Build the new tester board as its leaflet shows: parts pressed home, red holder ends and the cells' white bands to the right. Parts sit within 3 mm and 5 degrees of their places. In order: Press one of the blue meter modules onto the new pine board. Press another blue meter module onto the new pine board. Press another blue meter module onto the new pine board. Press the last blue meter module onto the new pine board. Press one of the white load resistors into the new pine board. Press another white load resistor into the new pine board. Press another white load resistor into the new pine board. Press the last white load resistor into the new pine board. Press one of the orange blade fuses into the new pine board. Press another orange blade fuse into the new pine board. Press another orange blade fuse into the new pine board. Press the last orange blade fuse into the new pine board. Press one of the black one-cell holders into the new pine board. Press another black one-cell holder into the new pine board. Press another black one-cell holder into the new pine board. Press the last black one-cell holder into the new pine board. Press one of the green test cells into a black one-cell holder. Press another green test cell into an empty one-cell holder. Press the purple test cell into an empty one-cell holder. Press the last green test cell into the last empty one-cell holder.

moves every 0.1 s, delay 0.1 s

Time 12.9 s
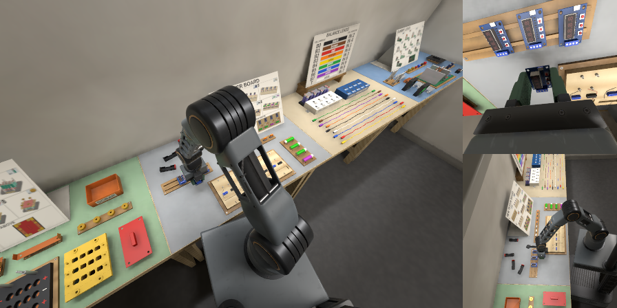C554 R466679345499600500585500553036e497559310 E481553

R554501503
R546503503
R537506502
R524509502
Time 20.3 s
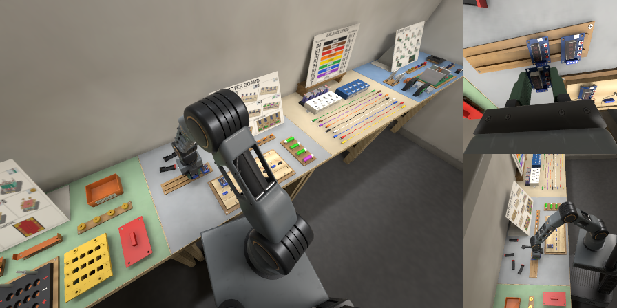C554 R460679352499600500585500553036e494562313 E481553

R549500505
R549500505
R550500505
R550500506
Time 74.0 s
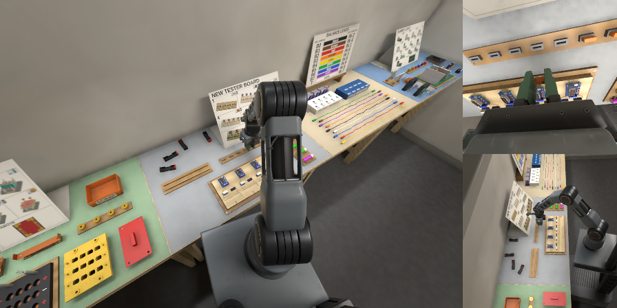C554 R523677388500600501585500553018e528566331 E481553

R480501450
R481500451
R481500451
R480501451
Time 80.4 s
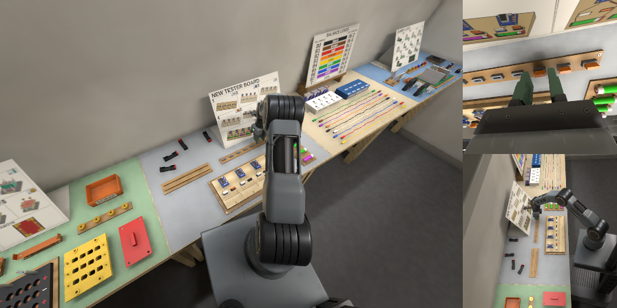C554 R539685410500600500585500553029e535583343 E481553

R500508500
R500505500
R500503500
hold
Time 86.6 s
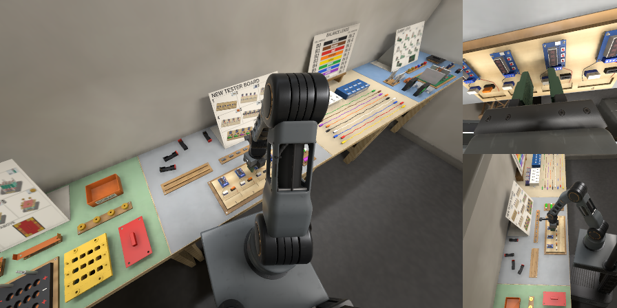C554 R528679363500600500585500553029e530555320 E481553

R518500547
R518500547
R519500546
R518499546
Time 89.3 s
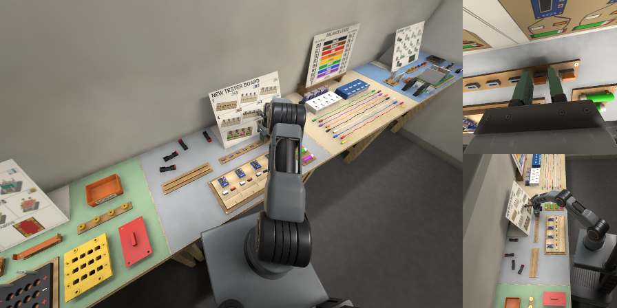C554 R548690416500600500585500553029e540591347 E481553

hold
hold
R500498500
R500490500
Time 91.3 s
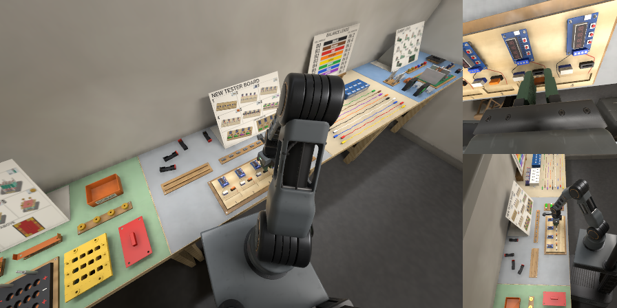C554 R542680362500600500585500553018e537556320 E481553

R500502499
R500500500
hold
hold
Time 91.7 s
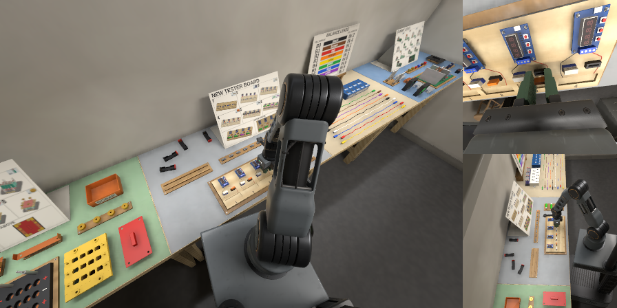C554 R542682361500600500585500553018e537557321 E481553

R501502500
R501504500
R500504501
R500504500
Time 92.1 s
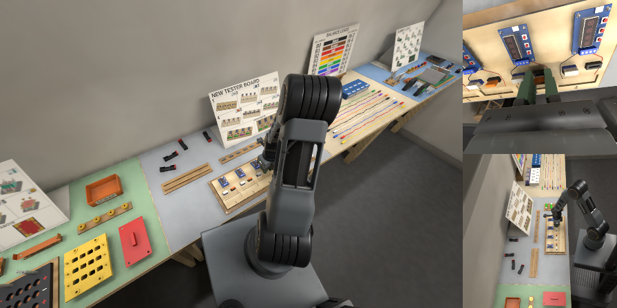C554 R542683361500600500585500553018e537557322 E481553

R500505500
R500506500
R500507500
R500508500
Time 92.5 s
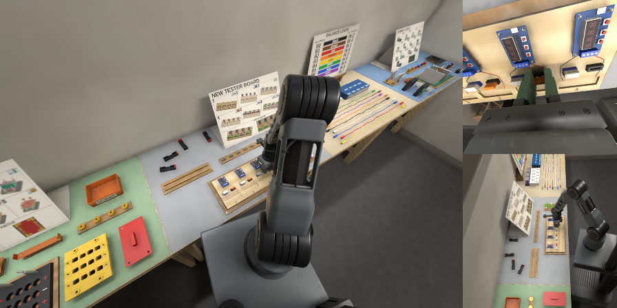C554 R542684361500600500585500553018e537558323 E481553

R500507500
hold
R500502500
R500501500
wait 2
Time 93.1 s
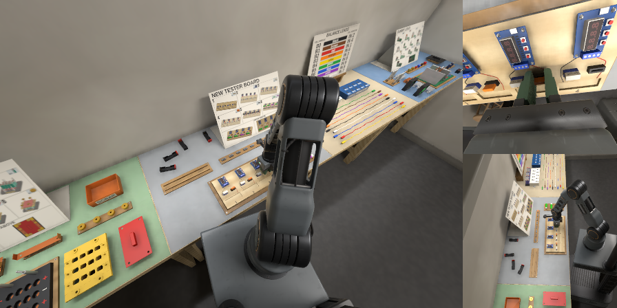C554 R542685361500600500585500553018e538559324 E481553

R500500500500500500511
hold
hold
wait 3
R500495500
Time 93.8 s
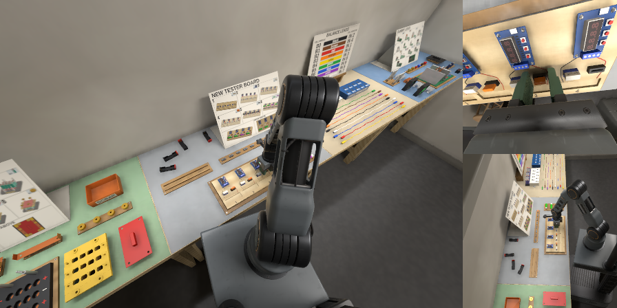C554 R542685361500600500585500553029e538559324 E481553

R500487501
R503483510
R507487525
R511493539
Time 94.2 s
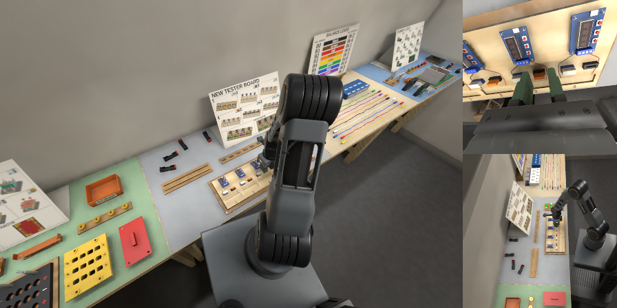C554 R542681363500600500585500553029e537557321 E481553

R512497547
R513498550
R514499551
R514500551
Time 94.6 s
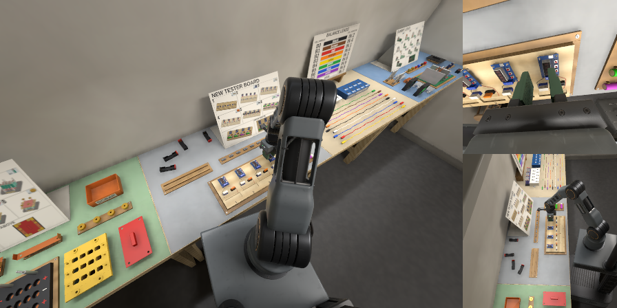C554 R547679382500600500585500553029e539563328 E481553

R513500551
R513500551
R513500551
R512503546
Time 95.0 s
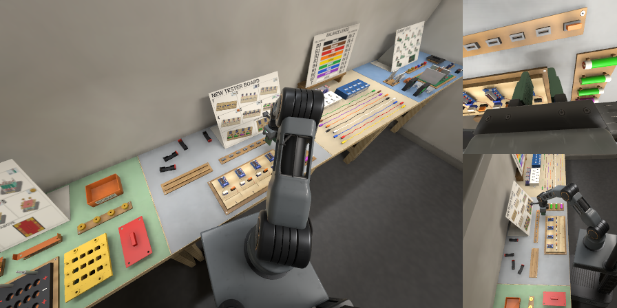C554 R553679404500600499585501553029e542576338 E481553

R510509538
R507513527
R504514515
R501511506
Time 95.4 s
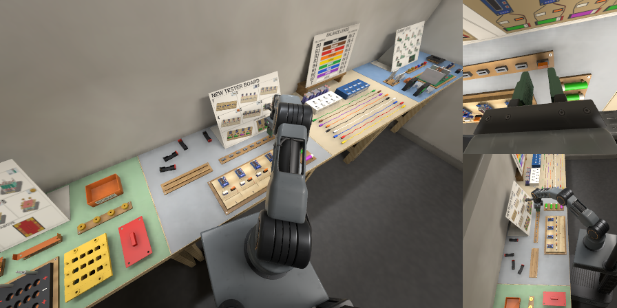C554 R557682421500600499585501553029e544593347 E481553

hold
R500501500
hold
hold
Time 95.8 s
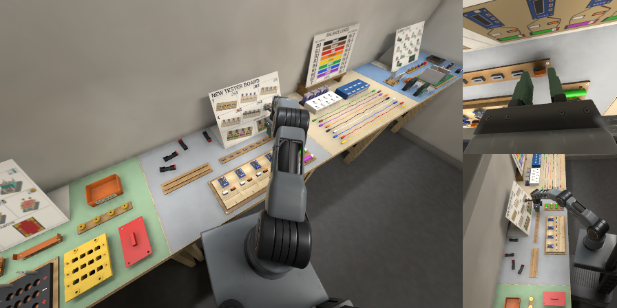C554 R558685422500600500585500553029e544596348 E481553

R500505500
R500510500
R500511500
R500508500
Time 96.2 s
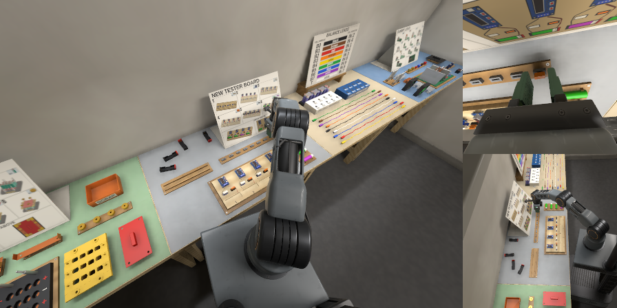C554 R558687422500600500585500553029e545597348 E481553

R500505500
R500503500
hold
hold
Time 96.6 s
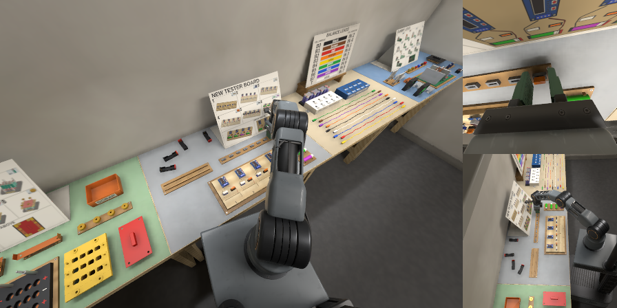C554 R558690422500600500585500553029e545599349 E481553

R500500500500500500471
hold
hold
hold
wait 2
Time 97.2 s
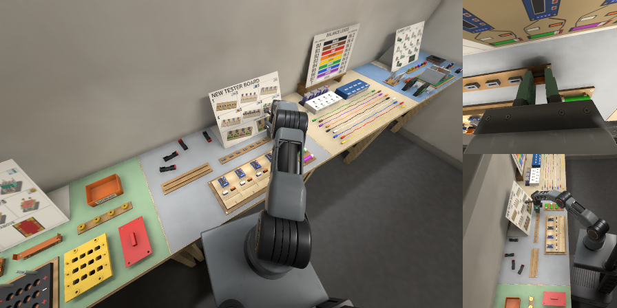C554 R558690422500600500585500553018e545599349 E481553

R500498500
R500490500
R500481498
R501475490
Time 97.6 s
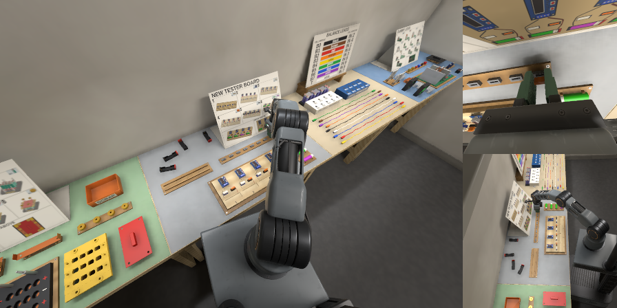C554 R558687422500600500585500553018e545598348 E481553

R502474479
R503481464
R503492452
R503498447
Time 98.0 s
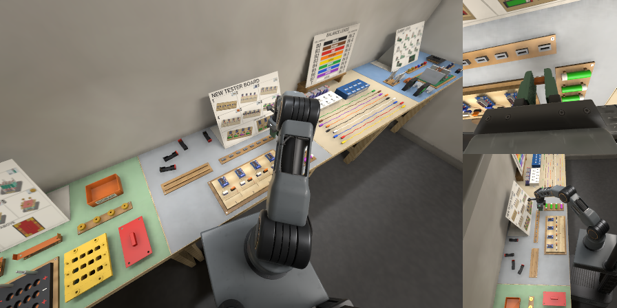C554 R559678410500600501585500553018e545583342 E481553

R503500446
R504501446
R504502447
R504504454
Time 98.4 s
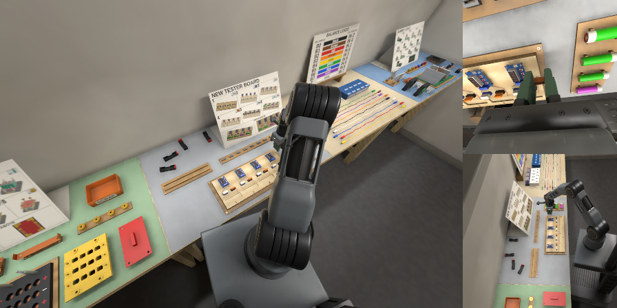C554 R560678387500600501585500553018e546567331 E481553

R503507464
R502510478
R501511488
R500507495
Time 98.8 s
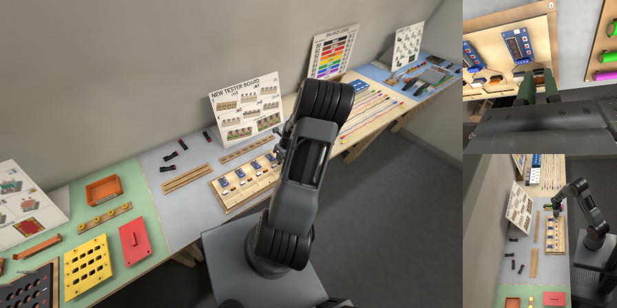C554 R562681374500600500585500553018e547562325 E481553

hold
hold
R500503501
R500505500
R500505500
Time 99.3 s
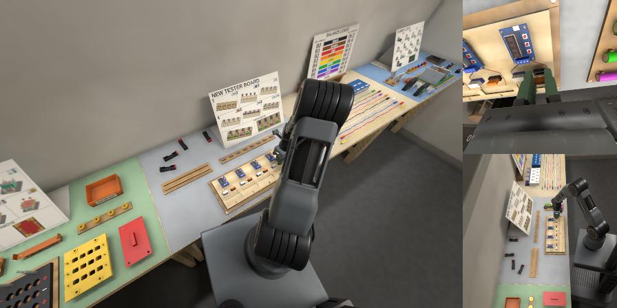C554 R562682373500600500585500553018e547563326 E481553

R500504500
R500504500
R500506500
R500507500
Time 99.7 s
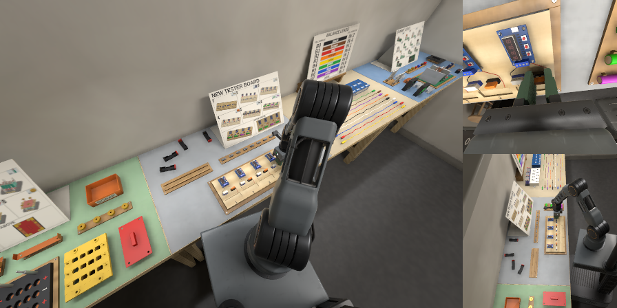C554 R562684373500600500585500553018e548564327 E481553

R500508500
R500508500
R500506500
R500502500
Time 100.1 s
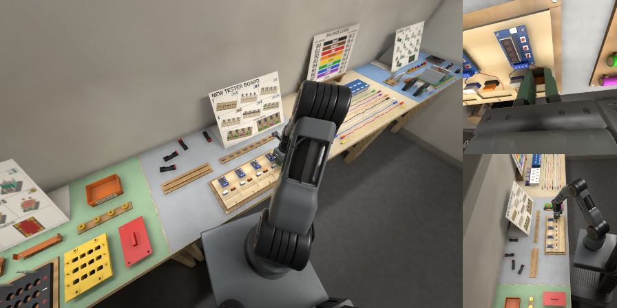C554 R562685373500600500585500553018e548564328 E481553

R500501500
hold
hold
R500501500500500500511
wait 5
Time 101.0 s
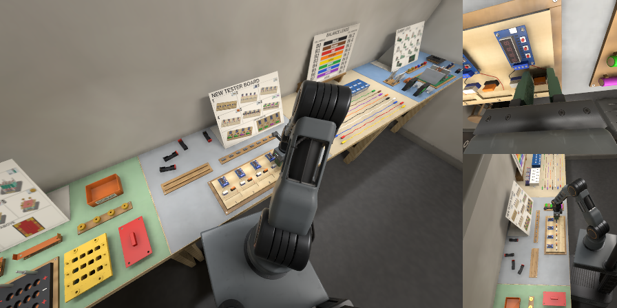C554 R562686373500600500585500553029e548565328 E481553

R499494500
R498485500
R489483502
R474487505
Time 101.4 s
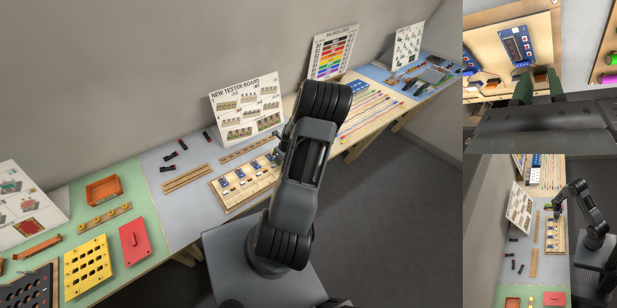C554 R561683373500600500585500553029e547563326 E481553

R461493507500499500507
R453497509
R451499509500499501500
R450500510
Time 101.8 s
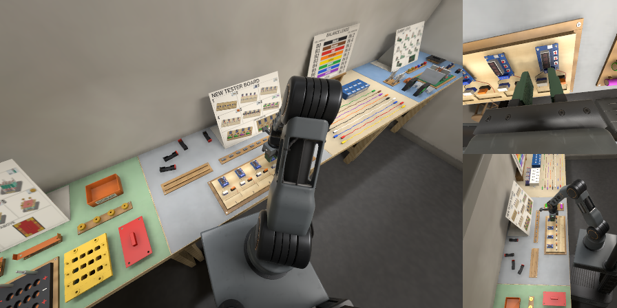C554 R546679376500600500584500554029e539560325 E481553

R450500510500499501500
R450500509500498500500
R451500509
R451500509500499501500
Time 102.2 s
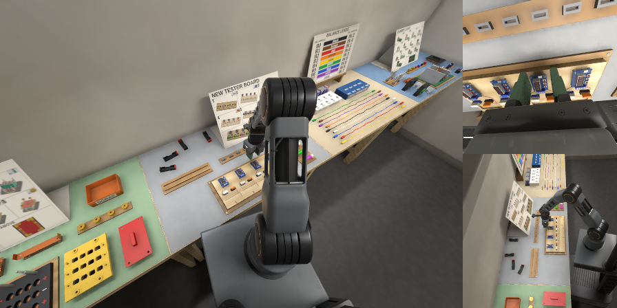C554 R525679380500600500583500555036e528561327 E481553

R450500510500499501500
R450500510
R451500510500499500500
R451500510500498501500
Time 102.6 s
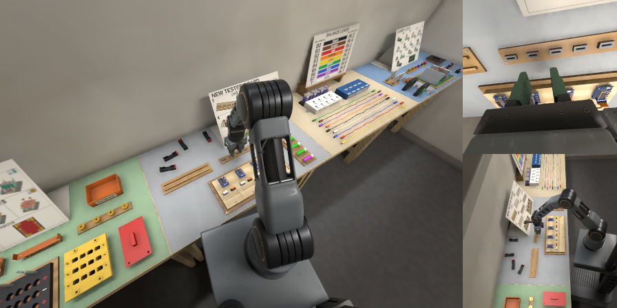C554 R503679384500600500583500556036e517565329 E481553

R451500509
R451499509500499500500
R451499509500499500500
R450500510
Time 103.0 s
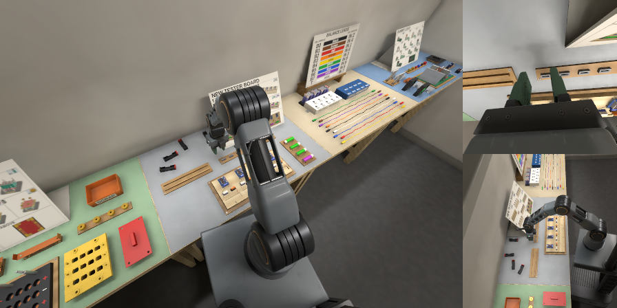C554 R482679388500600500581500558036e507570330 E481553

R451500510500498501500
R451500509
R451500509
R451500509500499500500
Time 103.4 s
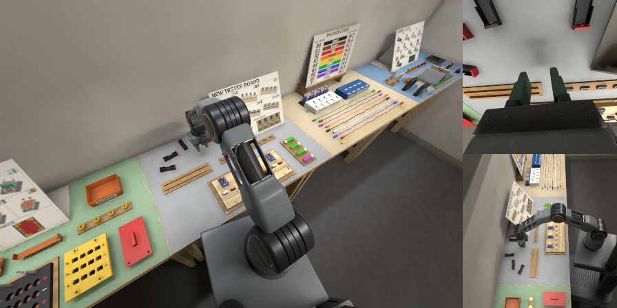C554 R460679391500600500580500560036e496579332 E481553

R455503509
R462508507500499501500
R473512505
R486513503
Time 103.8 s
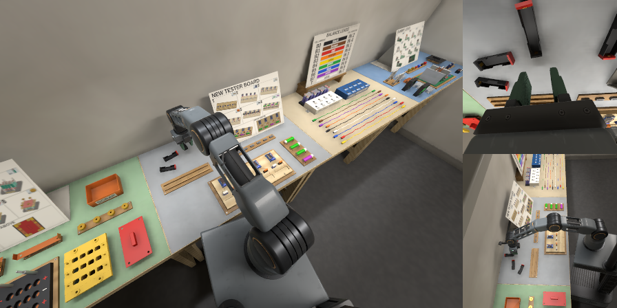C554 R441680395500600500579500561036e487594334 E481553

R494510502501499500500
R499505501
hold
hold
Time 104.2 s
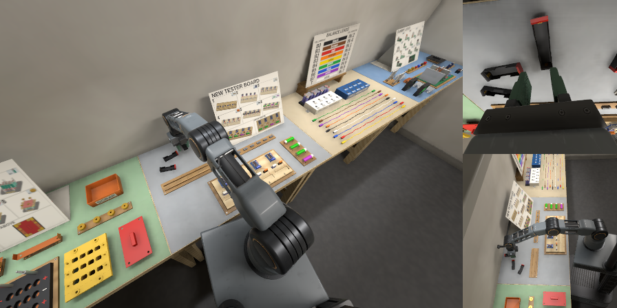C554 R437684396500600500579500562036e485600334 E481553

R500500500
B504500501
B514500501
B524500500
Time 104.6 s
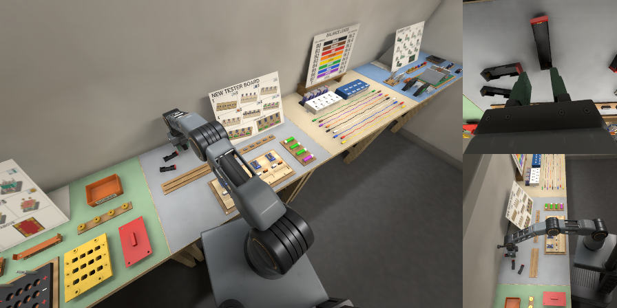C554 R437684396500600500579500561036e484600335 E481553

B524500500
B514500500
hold
hold
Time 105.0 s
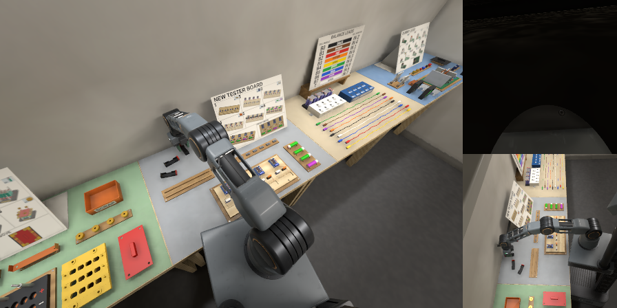C554 R437685395500600500579500561036e485600333 E481553

hold
hold
hold
R502507500
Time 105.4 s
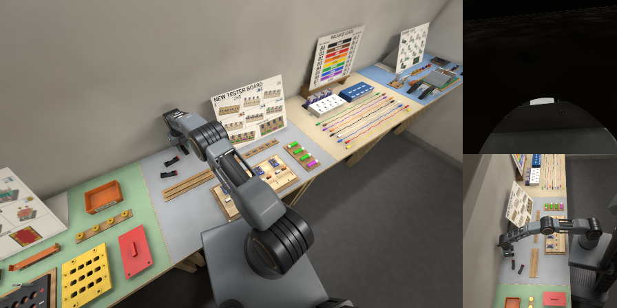C554 R437685396500600500579500561036e485600334 E481553

R504513501
R503513501
R501508500
R500506500
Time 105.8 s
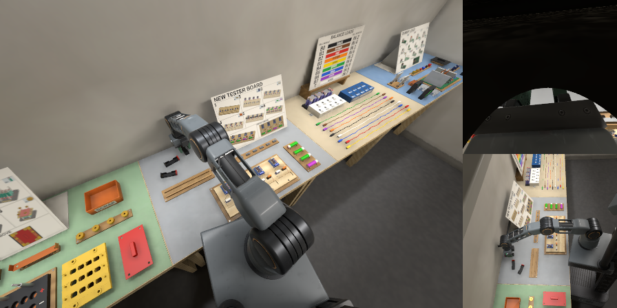C554 R438689396500600500579500561036e485602335 E481553

R500507500
R500505500
R500503500
hold
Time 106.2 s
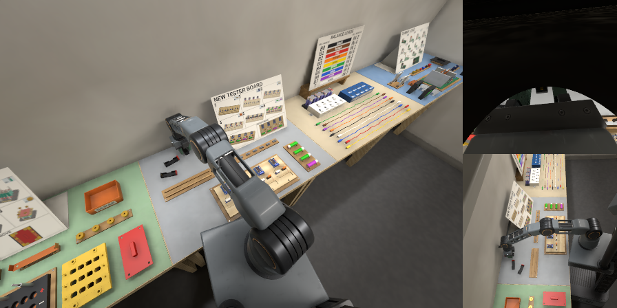C554 R438691396500600500579500561036e485604335 E481553

R500500500500500500464
hold
hold
hold
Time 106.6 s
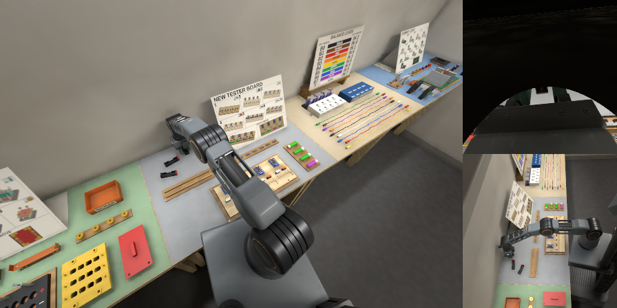C554 R438691396500600500579500561034e484604335 E481553

hold
hold
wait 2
R500495500
R500486500
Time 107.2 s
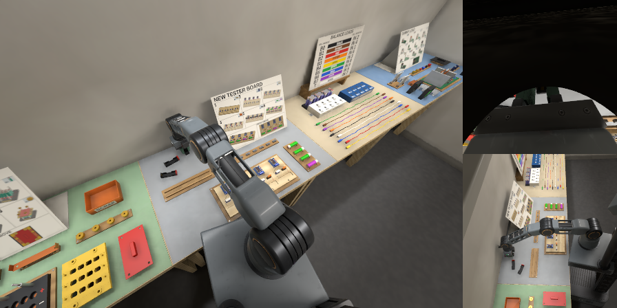C554 R438691396500600500579500561021e484604335 E481553

R504476498500502500500
R512469496499506500500
R523472492499510500500
R536482487500515500500
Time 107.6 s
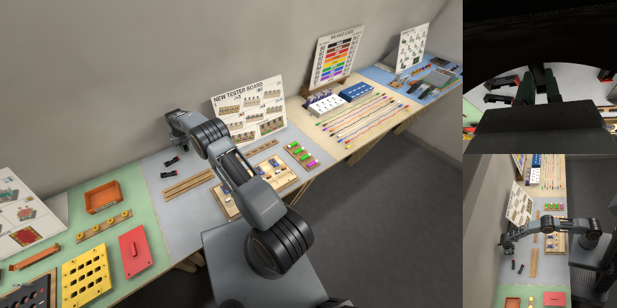C554 R440682395500600500581500558021e486595334 E481553

R545492484500517499500
R548497483499518499500
R548500484499518500500
R548500484500518500500
